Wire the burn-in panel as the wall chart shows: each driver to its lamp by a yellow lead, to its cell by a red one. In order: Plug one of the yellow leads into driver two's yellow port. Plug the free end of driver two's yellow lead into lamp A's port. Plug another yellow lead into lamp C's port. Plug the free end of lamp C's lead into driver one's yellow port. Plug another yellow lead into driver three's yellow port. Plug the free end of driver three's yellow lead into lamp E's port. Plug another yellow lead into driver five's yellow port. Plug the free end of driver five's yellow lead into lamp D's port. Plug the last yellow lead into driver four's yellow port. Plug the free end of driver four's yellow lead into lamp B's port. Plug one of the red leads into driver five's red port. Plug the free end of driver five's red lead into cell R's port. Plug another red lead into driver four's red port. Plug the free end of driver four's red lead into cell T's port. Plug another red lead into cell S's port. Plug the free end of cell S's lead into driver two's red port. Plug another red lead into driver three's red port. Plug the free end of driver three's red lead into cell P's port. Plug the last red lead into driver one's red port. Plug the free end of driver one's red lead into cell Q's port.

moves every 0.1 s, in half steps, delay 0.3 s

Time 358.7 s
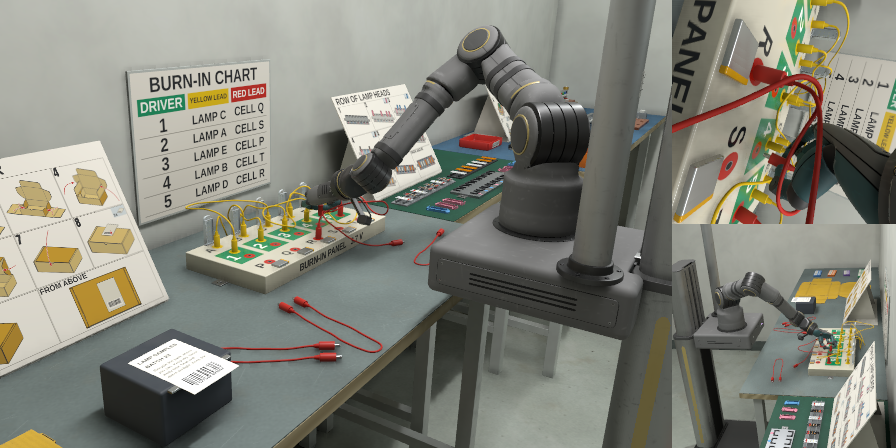C519 R493608593503559581400499505000t514532590i515551591m505538552e571522569

R502510500
R500510498
hold
R502510496500500500500t502512494
hold
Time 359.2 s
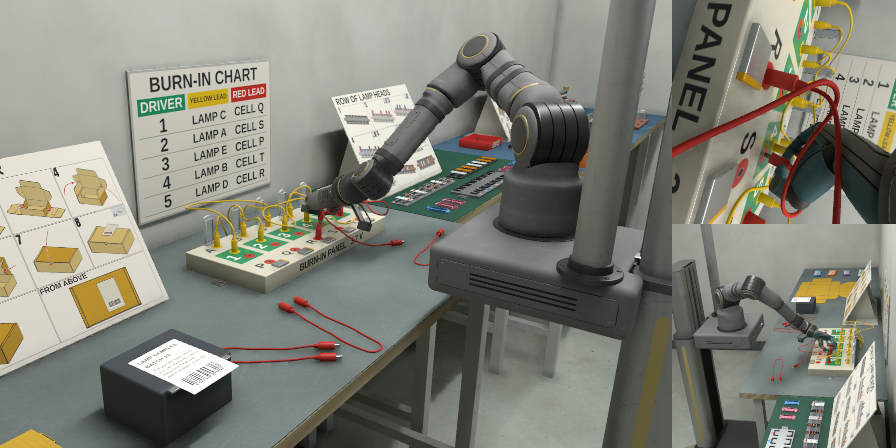C519 R494611593503559581400497505000t514532590i515551591m505538552e571525570

R502508496
hold
hold
hold
R502508500t503513492i503486493
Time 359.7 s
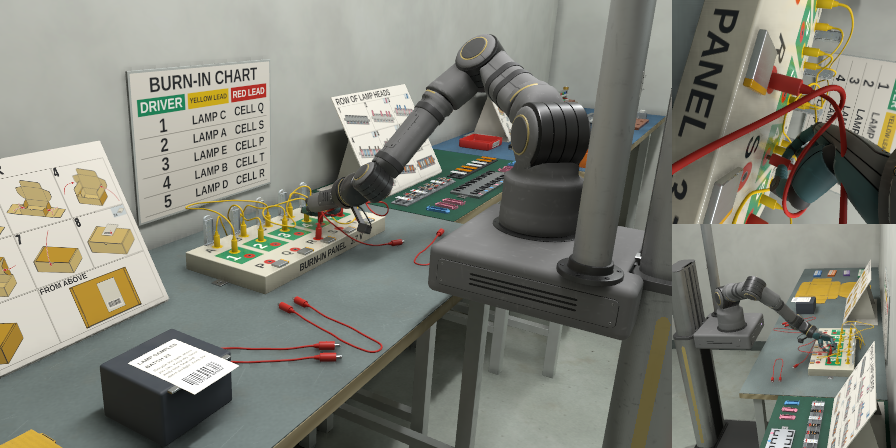C519 R493612593502559581400497505000t514532590i515552591m505538552e571526571

R502510498t504517489i504483490
R502512498t504518488
R502512498i504482489
R502512498
R502514500
hold
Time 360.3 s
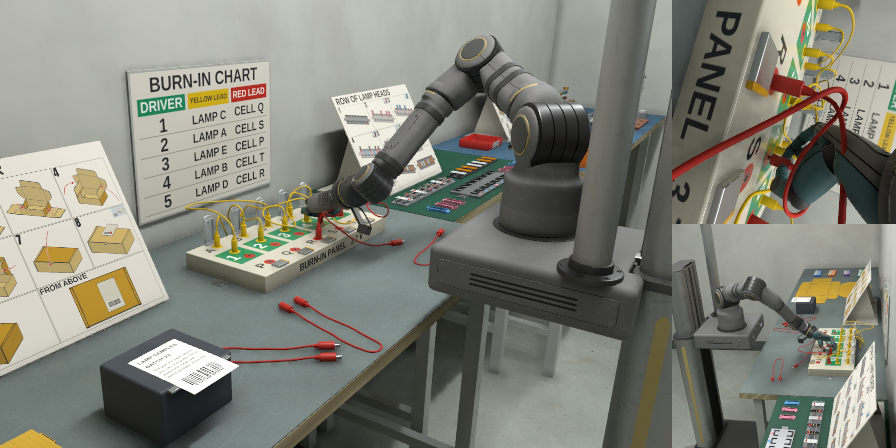C519 R493612592502559581400497505000t513532589i515552591m505538552e570526571

R502512500
hold
hold
hold
hold
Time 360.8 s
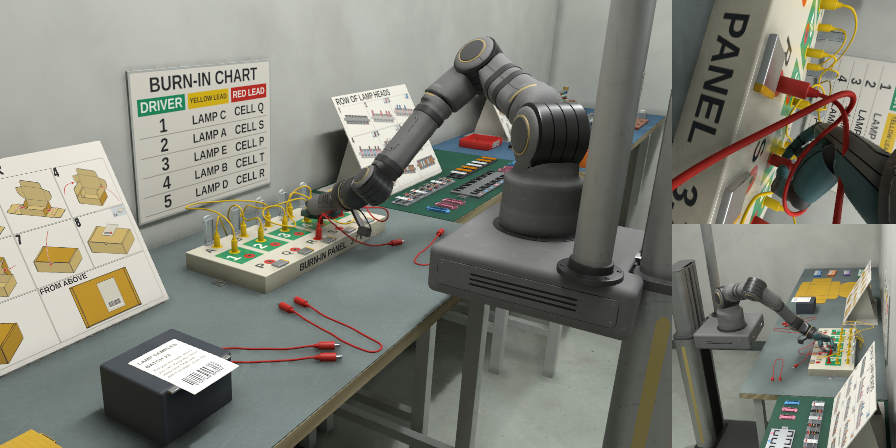C519 R494613592502559581400497505000t513532589i515552591m505538552e570527571

R502502500
R502498498
R502496498
R500494498
hold
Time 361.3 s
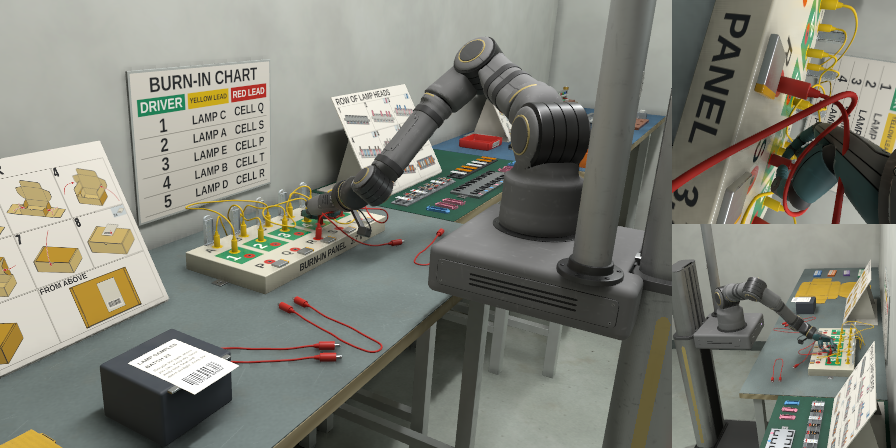C519 R494613592502559581400497505000t513532589i515552591m505538552e570527571

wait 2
Rt503516489i504483490m500500501
Rt502506495i502491495m500499504
Rt500495500i500501499m500498507
Rt500490501i500505501m500500505
Rt499490501i499506501m500500505
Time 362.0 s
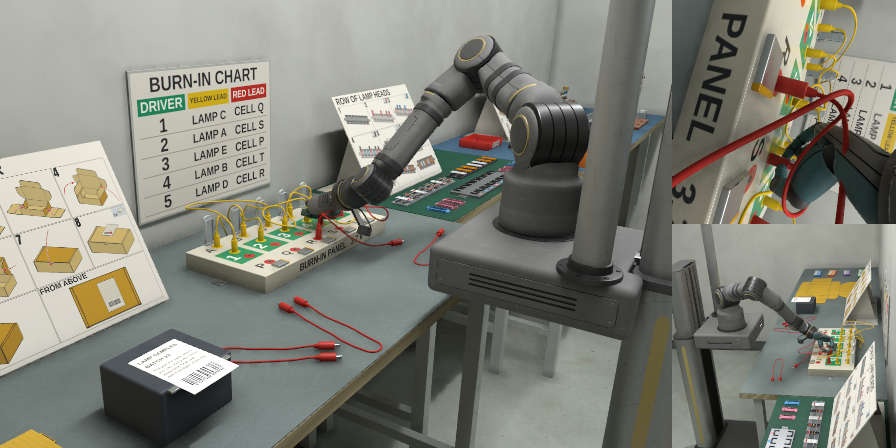C519 R494613592503559581400497505000t514532590i515552591m505538553e570526570

Ri499505501m500501504
Rt500498500i500501500
Rm500500502
R500498496i500499500
R502494490
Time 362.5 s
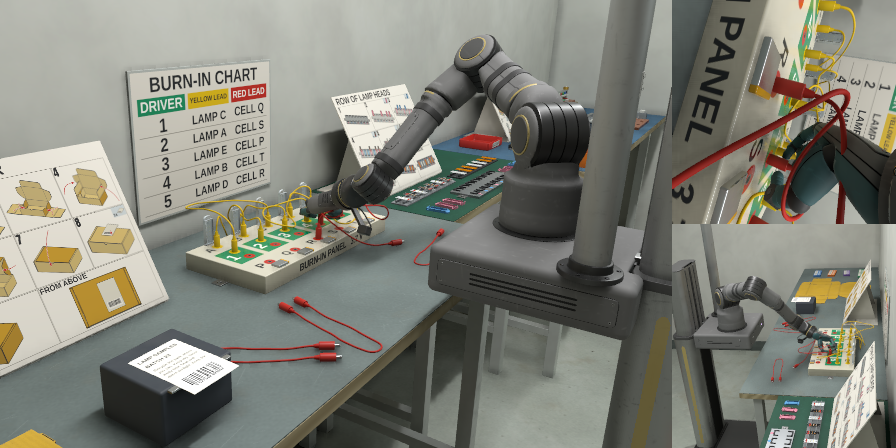C519 R494612592503559581400497505012t514522591i514557592m505536561e570526570

R501486476
R500476460e498486494
R498458450e499474488
R500436450e507456482
R502416462498498500500e523434473
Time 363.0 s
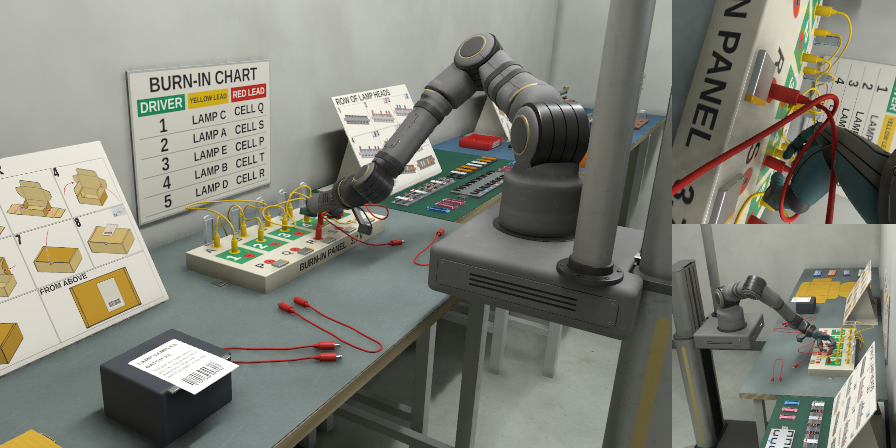C519 R494611590503559581400497505012t514522591i514556592m505537562e570525570

R507402476494494500500e544418464
R512404491488488501500e566414457
R520416501478482499500e586416450
R526438505472476497500e592432451
R530462505468472496500
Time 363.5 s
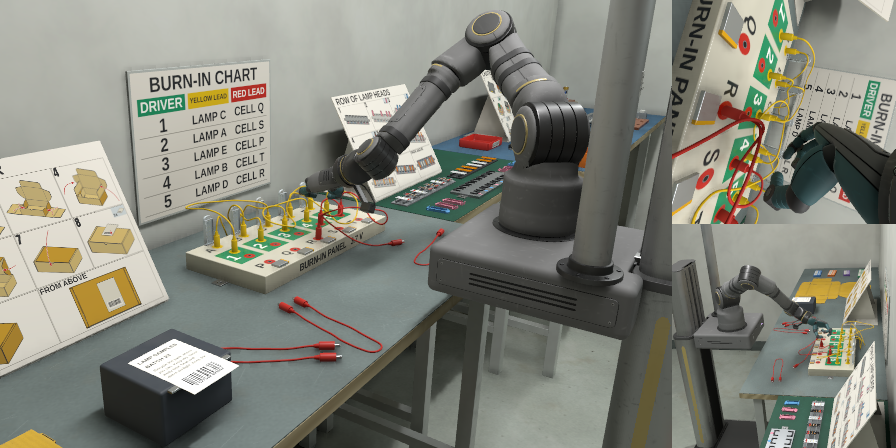C519 R494596581501561580400497503012t514522591i514556592m505537562e573515566

R532482506466468494500
R532494508464468494500
R532498508464468492500
R530498509464468492500
R530498509465468490500
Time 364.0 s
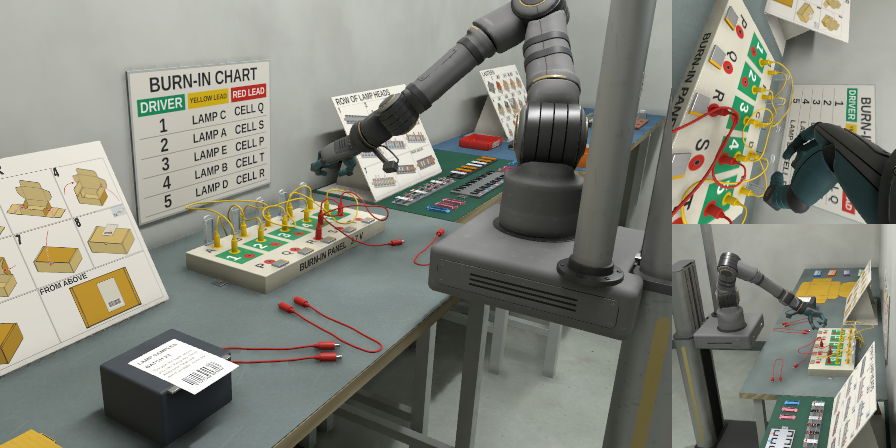C519 R499586581489576564401499485012t514522591i514556592m505537562e590501556

R528496509465468488500
R530496509467470486500
R530496507467468484500
R530498507469470481500
R528498507471470481500
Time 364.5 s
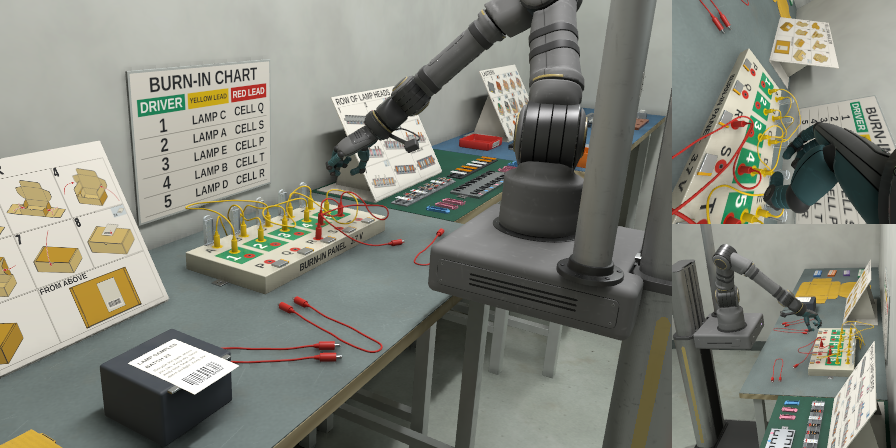C519 R506586581483591539407499462012t514522591i514556592m505537562e592494547

R526500507475474483500
R524500505481480487500
R518500503488486491500
R512500501
R506500500
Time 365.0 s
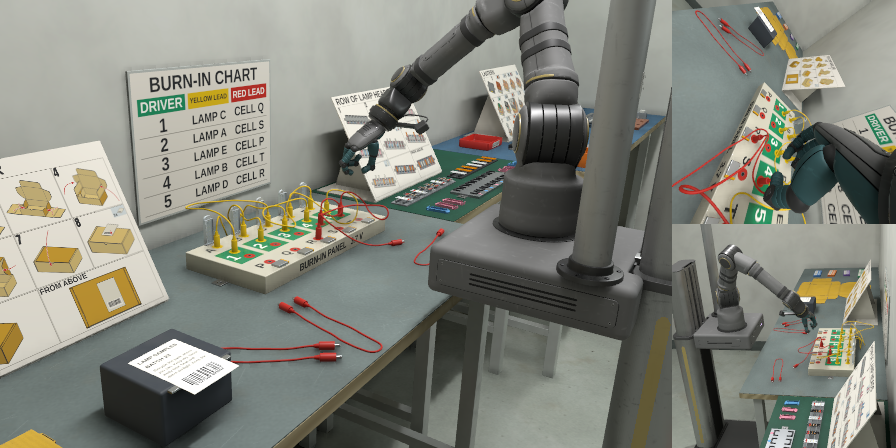C519 R512585582489598516418500443012t514522591i514556592m505537562e586495549

hold
hold
hold
hold
hold
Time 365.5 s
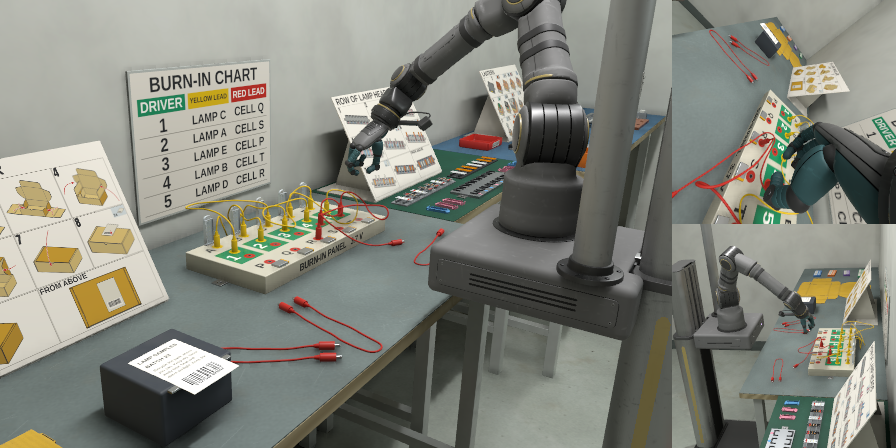C519 R515586582491599512420500440012t514522591i514556592m505537562e585496550

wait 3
R500500500500496498500
R500500500498490496500
R500500502498478494500
R500500502496468490500
R502500502495462488500
R506500500495458484500
R510500500495458482500
R512500499495458482500
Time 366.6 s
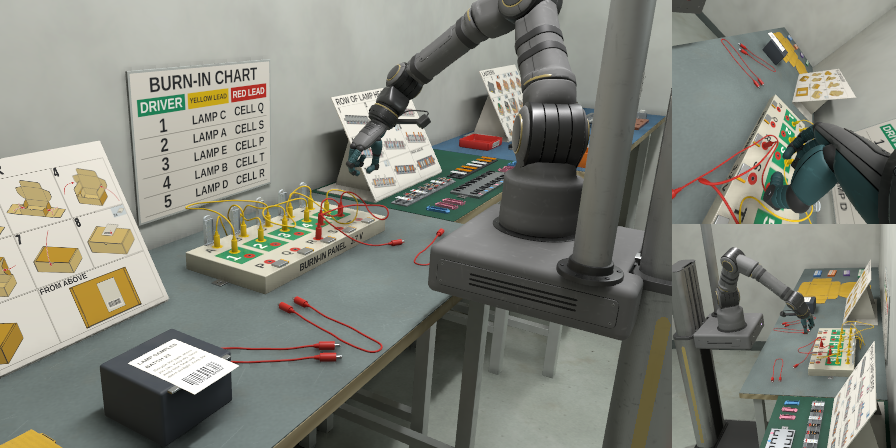C519 R515586582493599510427501432012t514522591i514556592m505537562e584498552

R514500499495458480500
R514500499497460478500
R514500499497460478500
R514500497497460476500
R514500497497460476500
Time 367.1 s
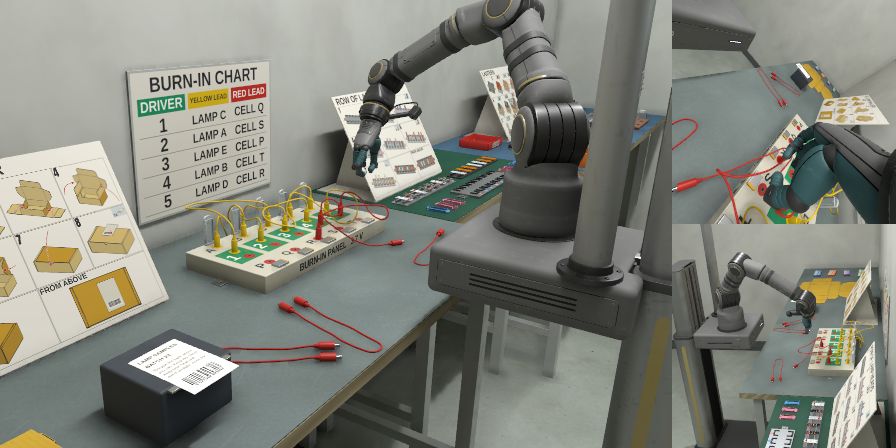C519 R517586582503600505452506412012t514522591i514556592m505537562e578503558

R514500497499462474500
R514500497499462474500
R514500497499462472500
R514506497499462472500
R514514495501464472500
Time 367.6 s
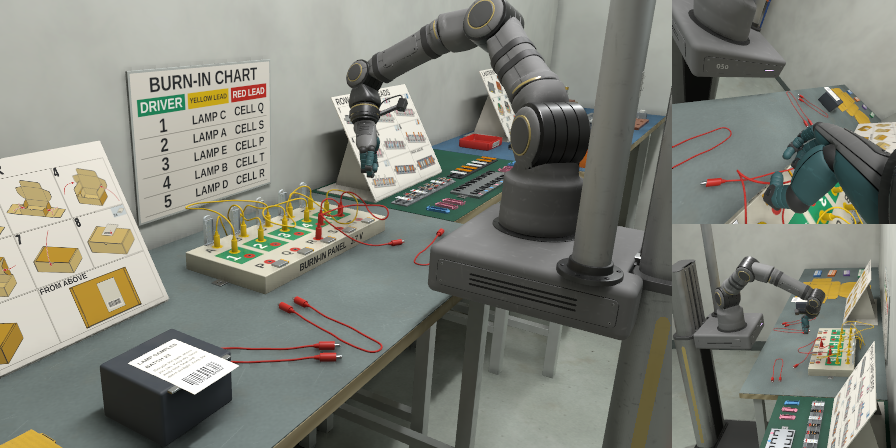C519 R521586581518598506482509402012t514522591i514556592m505537562e570508560

R514532495501464472500
R516552495503464470500
R514576495503464470500
R512590495505466470500
R508596496505468470500
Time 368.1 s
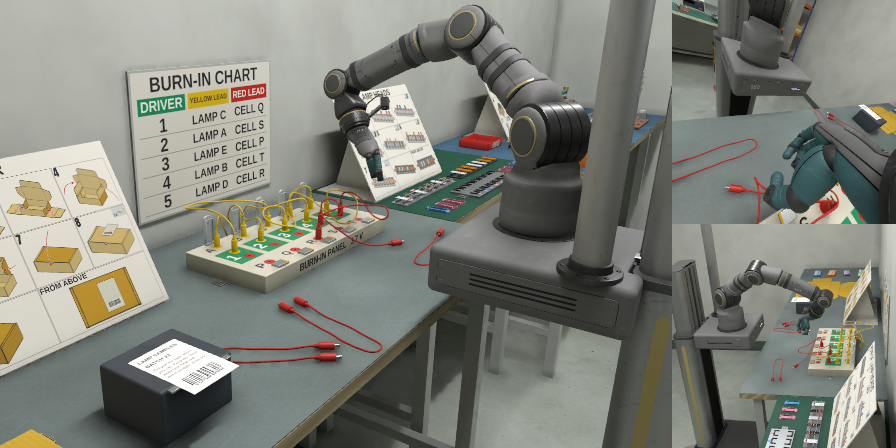C519 R524588581535593513511510401012t514522591i514556592m505537562e562513560

R506590498505470472500
R504578498505474478500
R502562498503482486500
R502544498504490492500
R500528498
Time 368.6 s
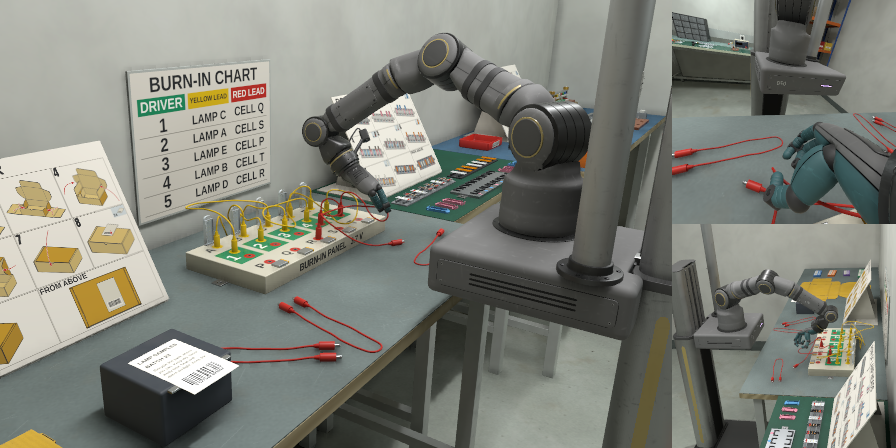C519 R527606580551582526537506407012t514522591i514556592m505537562e550527561

R502514500
hold
hold
hold
R512506507
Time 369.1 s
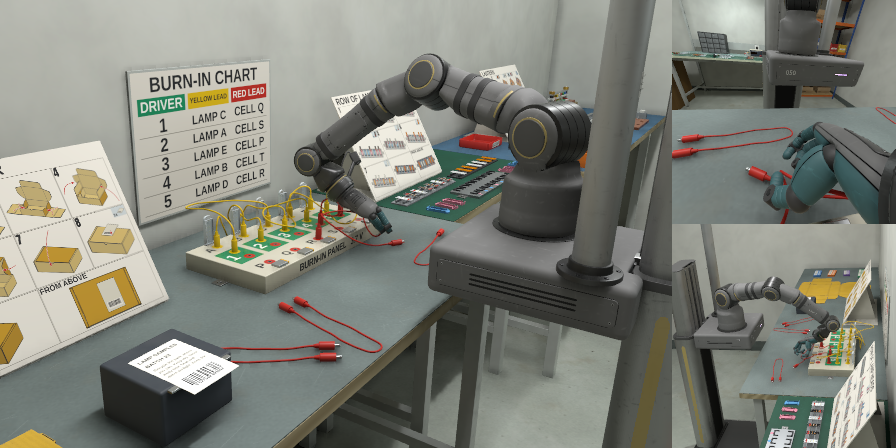C519 R528615580554578532545505411012t514522591i514556592m505537562e546534560

R525516513
R533524518498500502500
R533530516
R525530513
R516530507
